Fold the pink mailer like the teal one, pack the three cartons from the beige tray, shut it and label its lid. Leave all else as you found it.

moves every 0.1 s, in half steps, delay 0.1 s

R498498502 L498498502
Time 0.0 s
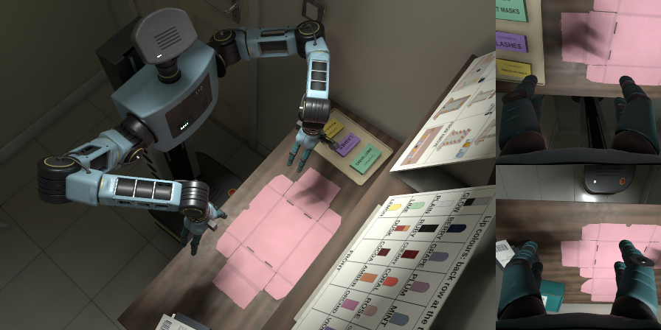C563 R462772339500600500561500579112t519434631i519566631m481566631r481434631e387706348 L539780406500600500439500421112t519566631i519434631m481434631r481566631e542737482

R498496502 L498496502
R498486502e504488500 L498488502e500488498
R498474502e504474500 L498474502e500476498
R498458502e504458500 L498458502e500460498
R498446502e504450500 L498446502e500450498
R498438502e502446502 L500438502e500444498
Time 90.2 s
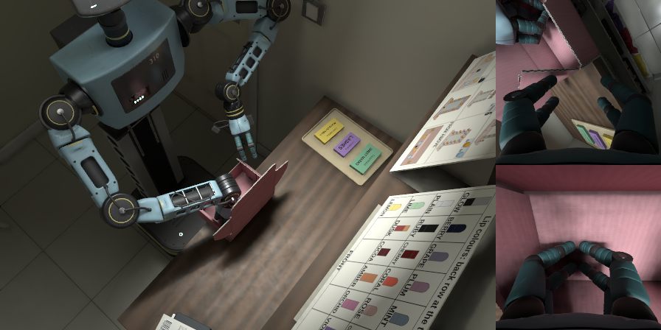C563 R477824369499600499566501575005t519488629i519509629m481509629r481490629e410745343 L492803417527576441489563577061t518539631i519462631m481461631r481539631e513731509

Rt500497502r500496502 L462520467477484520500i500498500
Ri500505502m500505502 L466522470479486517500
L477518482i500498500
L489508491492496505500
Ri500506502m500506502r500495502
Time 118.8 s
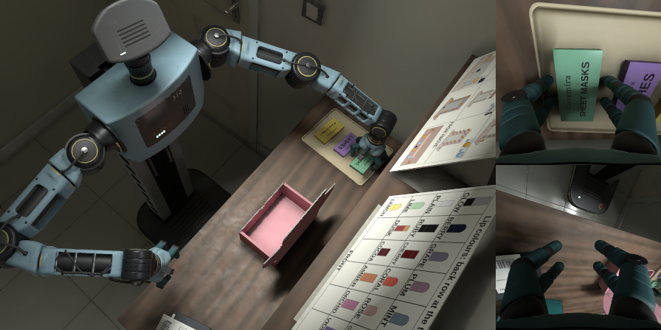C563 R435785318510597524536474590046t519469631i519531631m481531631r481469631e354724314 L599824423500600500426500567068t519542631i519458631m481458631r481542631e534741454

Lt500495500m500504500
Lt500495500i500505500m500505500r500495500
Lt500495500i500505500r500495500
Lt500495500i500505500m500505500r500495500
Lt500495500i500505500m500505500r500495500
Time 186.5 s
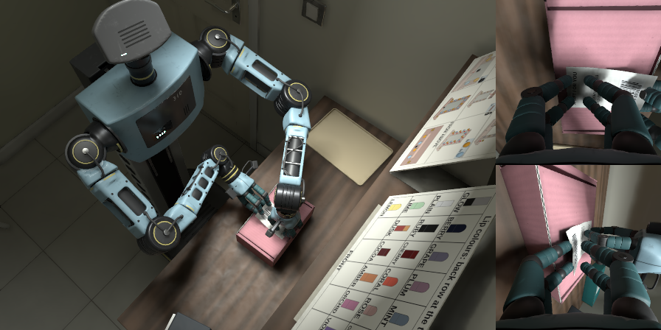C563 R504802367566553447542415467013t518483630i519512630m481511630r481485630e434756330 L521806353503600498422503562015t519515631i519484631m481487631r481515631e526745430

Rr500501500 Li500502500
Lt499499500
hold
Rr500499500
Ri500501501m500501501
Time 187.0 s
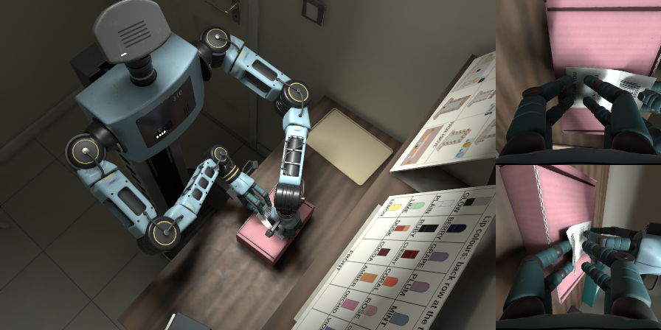C563 R504801367566553447542415467014t518483630i519513630m481512630r481485630e434756330 L521806353503600498422503562014t519515631i519485631m481486631r481515632e526745430

hold
Rt500499501 L500502502r500501500
R496498502t500499500
R494498504
R492500505 Lr500500499
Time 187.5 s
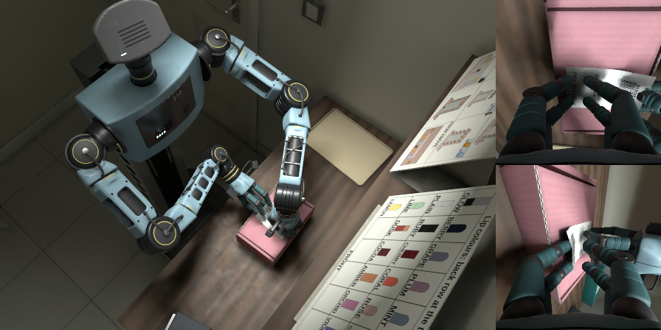C563 R504801367566553447542415467016t518482631i519514631m481513631r481484630e434756330 L521806353503600498422503562013t518515631i519486631m481485631r481515631e526745430

R490500507
R489500509 Lr500499500
R489498509 Li500499500
R491498509
hold
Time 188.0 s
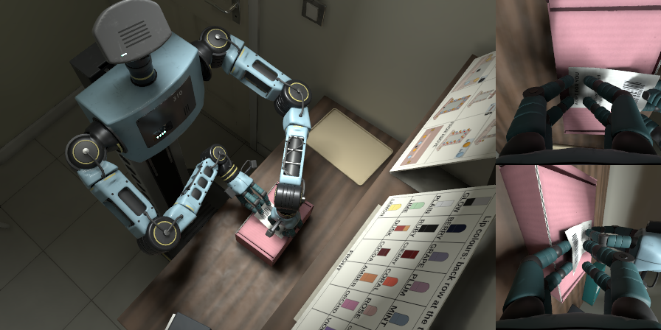C563 R503802368566553447542415467016t518482631i519514631m481513631r481484631e434757330 L521806353502600498422503562013t518515631i519486631m481486631r481515631e526745430

Lt501499500
hold
Rt500498500i500506500m500507500r500496500
Rr500495500 L498502500
hold
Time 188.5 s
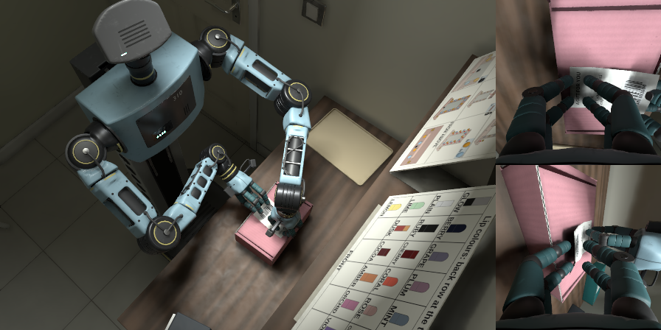C563 R503801369566553447542415467017t518482631i519515631m481515631r481483631e434757330 L521806353502600498422503562013t519515631i519485631m481486631r481514631e526745430

Rr500497500
Rr500499500
Rr500501500
L498504500
L498508500r500501500
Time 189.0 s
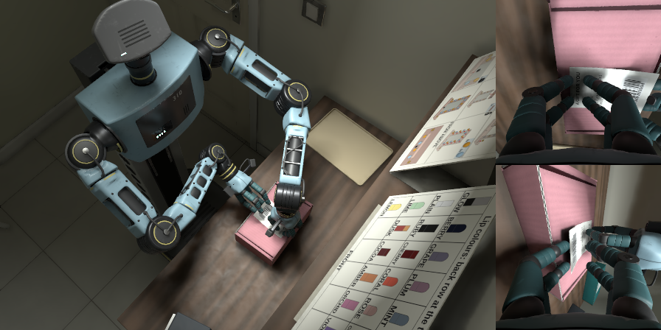C563 R502801369566553447542415467024t518480631i519520631m481520631r481479631e434757330 L521806353502600498422503562013t519514631i519485631m481486631r481514631e526745430

L498512500t499500500
L500514500
L500516500
Lt500501500
R500500500 Lr500502501
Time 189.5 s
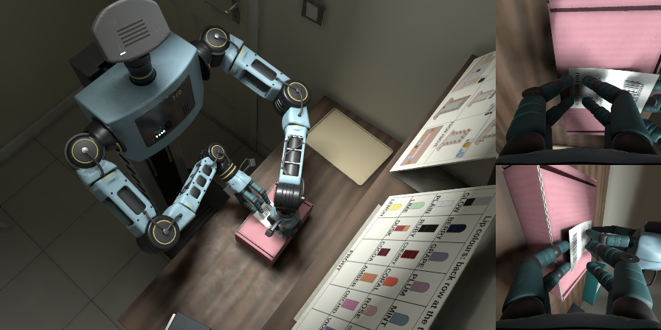C563 R502801369566553447542415467024t518480631i519520631m481520631r481480631e434757330 L521806353502600498422503562012t518514631i519485631m481486631r481514630e525745430

R496500502 L500516500
R492500505 Lt500501501
R488498507 Lt500500501i500503499m500503499r500499500
R489498509 Lt500497499i500508497m500508497r500494498
R489500509 Lt500494498i500512496m500511496r500490497
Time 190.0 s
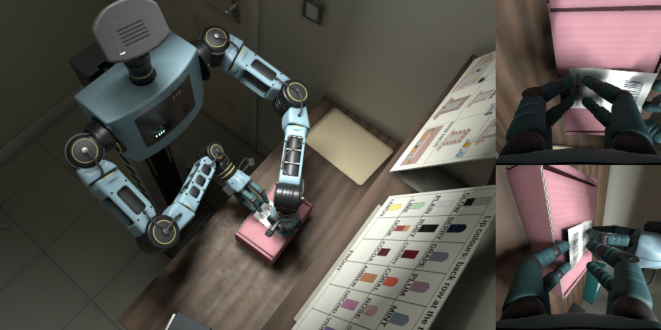C563 R501801370566553447542415467024t518480631i519520631m481520631r481480631e434757331 L521806353502600498422503562011t518513630i519486630m481486631r481513630e525745430

R490500507 Lt500495499i500509497m500510497r500492498
Lt500498500i500506498m500506498r500497499
hold
Lt500502501i500502500m500502500r500503501
Lt500503501i500500501m500501500r500505501
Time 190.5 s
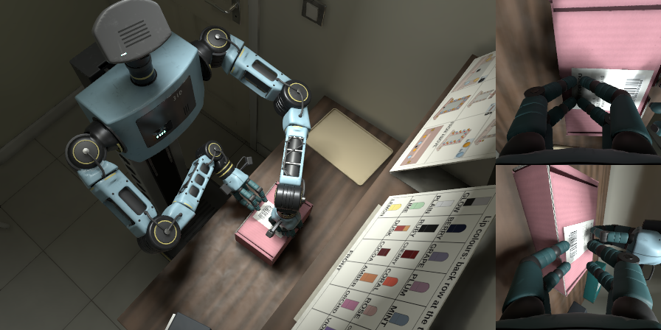C563 R500801371566553447542415467024t518480631i519520631m481520631r481480631e434758331 L521806353503600497422504562003t518509629i519490629m481490629r481506628e526745430

Lt500504502i500499501m500500501r500505502
Li500498501m500499501r500505502
Lt500505502m500498501r500505502
R490504501t500504500i500496500m500496500r500504500 Li500497501
R470512502498500496500 Lm500498501r500506502
R452526499t500501500i500498500m500498500r500502500e485510493 Lt500505502m500498501
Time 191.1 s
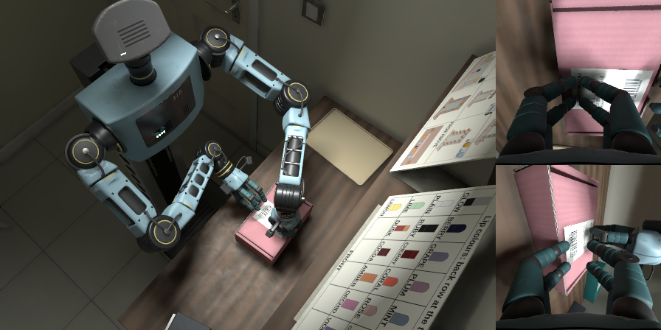C563 R499801371566553447542415467020t518482631i519518631m481519631r481482631e433758331 L521806353503600497422504562004t518510629i519489630m481489629r481509629e525745430

R437540492496500494500t500507498i500487496m500487496r500513496 Li500497501
R438554478t500503500i500495499m500495499r500505499
R447564464t500509497i500487495m500487495r500513495
R465564458t500497501i500505502m500505502r500495502 L494512506502502504500i500498501r500504502
R484552465e477502486 L489508513507502508500i500499501m500500501
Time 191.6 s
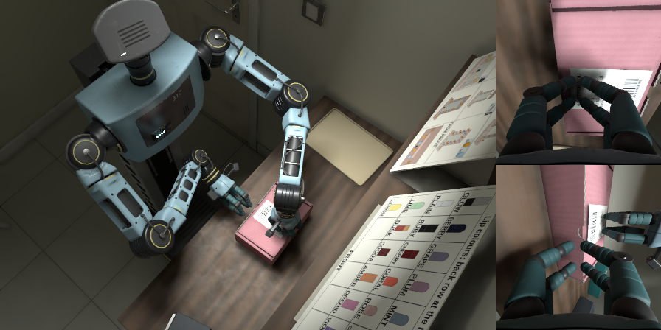C563 R488810368568550446539413469005t518488630i519509629m481509629r481491629e428761328 L521806353503600497422504562005t518510629i519489630m481488629r481510629e525745430

R496534476t500495502 L481506521507504510500t500504502r500503502
L474508528t500501501i500503500m500503500r500501501
L468510532502502504500t500499500i500504499r500499500
R504502498i500504501 L464512533502500502500t500501500i500503499m500503499r500502500
Ri500505502m500503501 L460514533502500502500i500508498m500507498
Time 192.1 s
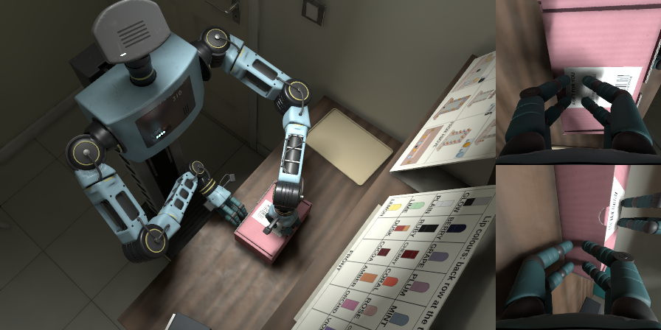C563 R486817364568550447539413469011t518484631i519512630m481513630r481485631e425761326 L518805356501600498423502564019t518513631i519477633m481478633r481512630e527746433

Ri500506502m500504502 L458514533i500513497m500512497
Ri500508503m500505502 L456514533502502504500i500520496m500519497r500501501
Rm500506502 L454514535504502504500i500527494m500526495
Ri500512505m500508503 L452514533i500533492m500532493
Ri500515506m500511504 L450514534504504506500i500539490m500537491
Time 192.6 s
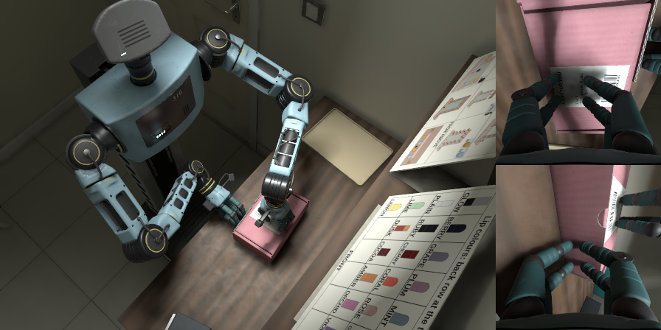C563 R485817364568550447540414469006t518484631i519506626m481509628r481485631e425762326 L513806361504600497422505562036t518514631i519462635m481464634r481514631e528747437

R513500491i500520508m500514505 L452514529i500543488m500540489
Ri500525510m500517507 Li500548485m500544487
R509496491498502498500i500529510m500519507 L465502516i500552483m500548484
R489486493i500532511m500522508 L469478512i500556480m500552481r500501500e504488498
R469472486t500490500i500548509m500536506r500489500 L479452519503510510500t500514500i500546482m500540484r500515500
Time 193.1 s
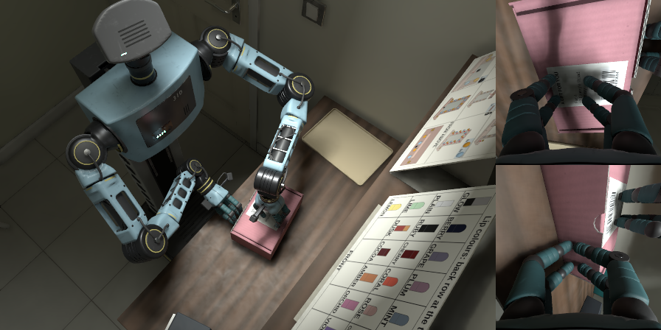C563 R484817365568551447540414469000t518484631i519501624m481506627r481485631e424762326 L510805364506600496421507561038t518514631i519460635m481464635r481514631e529747439

R454458467t500487500i500557507m500543504r500487500 L499436538499512508500m500535483r500514500
R448448449t500490500i500563505m500544502e440474448 L522434565494514506500i500532484m500524485
R446444438i500562500m500534498e410474442 L546442589490518505500i500526487m500514490
R444450438i500542495m500501499e394478447 L569450603486518501500i500510495m500489504
R446458446i500489500m500484500e393482459 L582452611484518499500i500481508m500475510
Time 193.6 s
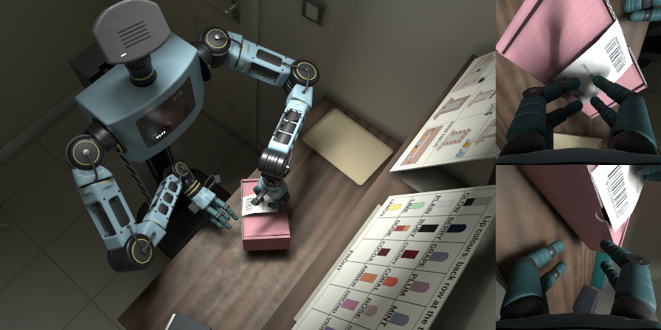C563 R472808357568550447539414469068t518472631i519556631m481550631r481472631e410757316 L515792375503600491425508566012t518528631i519501620m481500620r481528631e535741456

R459468459i500470502m500480500e416486472 L577458605484516499500i500473511m500475510
R476480476i500470502m500486500 L568462592486514499500i500477508m500483505
L549472569490510499500i500486503m500491502
Ri500492499 L529484540
hold
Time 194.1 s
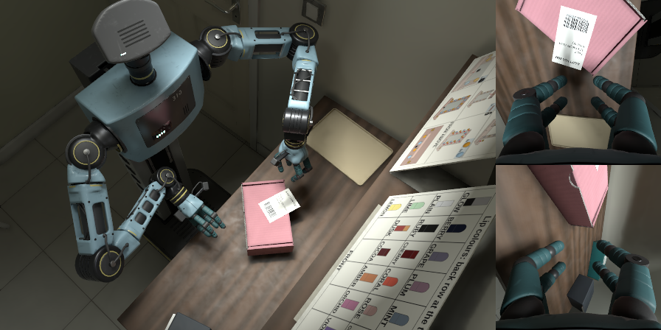C563 R466803350568550446539413469044t518472631i519532632m481530631r481472631e399755312 L528785393502598480432516572037t518528631i519475631m481474631r481528631e534735479

hold
Ri500499500
hold
R508494495502496506500t500505500i500495500m500494500r500505500 L502502500496508500500t500495500i500504500m500504500r500494499
R533482486505488518500 L510508493484528501500
